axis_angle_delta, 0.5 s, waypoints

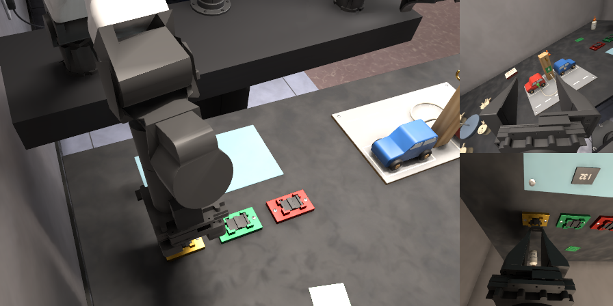R 433 -261 46, 33 4 -94, 5 100 6, 21. L 281 315 199, 91 -34 -25, -41 -88 -26, 75. Camera 680 -345 522, -55 33 -77, 44 89 6

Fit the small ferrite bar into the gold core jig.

right position: 0.2 -0.1 -1.0; rotation: 0.41 0.52 0.75 0.6; gripper: 2.0
left position: 0.0 0.0 0.0; rotation: 0.50 -0.41 0.76 0.1
